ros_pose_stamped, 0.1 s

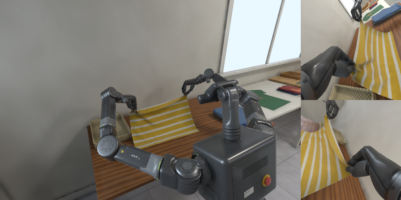R 648 -206 247, 19 29 -94, 52 78 35, 0, tips 17 37 125, 21 51 126, 4 49 126, -13 47 121, -28 49 109. L 635 216 235, 12 -28 -95, -38 87 -31, 0, tips 15 -40 123, 21 -51 126, 4 -50 125, -12 -47 122, -28 -49 109. Base. Camera -224 493 701, 83 -38 -41, -44 -90 -5
right_pose: {position: {x: 0.6482, y: -0.2058, z: 0.2472}, orientation: {x: 0.283, y: 0.943, z: 0.168, w: 0.050}}
right_gripper: {position: 0.0000}
right_thumb: {thumb_x: 0.0167, thumb_y: 0.0372, thumb_z: 0.1251}
right_index: {index_x: 0.0212, index_y: 0.0508, index_z: 0.1258}
right_middle: {middle_x: 0.0042, middle_y: 0.0491, middle_z: 0.1264}
right_ring: {ring_x: -0.0126, ring_y: 0.0470, ring_z: 0.1211}
right_little: {little_x: -0.0279, little_y: 0.0488, little_z: 0.1094}
left_pose: {position: {x: 0.6348, y: 0.2163, z: 0.2349}, orientation: {x: -0.204, y: 0.967, z: -0.151, w: 0.030}}
left_gripper: {position: 0.0000}
left_thumb: {thumb_x: 0.0146, thumb_y: -0.0405, thumb_z: 0.1234}
left_index: {index_x: 0.0212, index_y: -0.0510, index_z: 0.1259}
left_middle: {middle_x: 0.0040, middle_y: -0.0498, middle_z: 0.1253}
left_ring: {ring_x: -0.0124, ring_y: -0.0471, ring_z: 0.1218}
left_little: {little_x: -0.0278, little_y: -0.0488, little_z: 0.1094}
base: {forward: 0.0000, left: 0.0000, turn_left: 0.000}

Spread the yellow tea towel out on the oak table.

right_pose: {position: {x: 0.6471, y: -0.2063, z: 0.2483}, orientation: {x: 0.282, y: 0.943, z: 0.168, w: 0.051}}
right_thumb: {thumb_x: 0.0216, thumb_y: 0.0831, thumb_z: 0.0972}
right_index: {index_x: 0.0181, index_y: 0.0246, index_z: 0.1116}
right_middle: {middle_x: 0.0055, middle_y: 0.0349, middle_z: 0.1180}
right_ring: {ring_x: -0.0126, ring_y: 0.0470, ring_z: 0.1212}
left_pose: {position: {x: 0.6339, y: 0.2161, z: 0.2361}, orientation: {x: -0.203, y: 0.967, z: -0.151, w: 0.031}}
left_thumb: {thumb_x: 0.0212, thumb_y: -0.0800, thumb_z: 0.0995}
left_index: {index_x: 0.0184, index_y: -0.0249, index_z: 0.1119}
left_middle: {middle_x: 0.0051, middle_y: -0.0374, middle_z: 0.1183}
left_ring: {ring_x: -0.0124, ring_y: -0.0477, ring_z: 0.1218}
left_little: {little_x: -0.0278, little_y: -0.0494, little_z: 0.1094}
base: {forward: 0.0314, left: -0.0314, turn_left: 0.000}
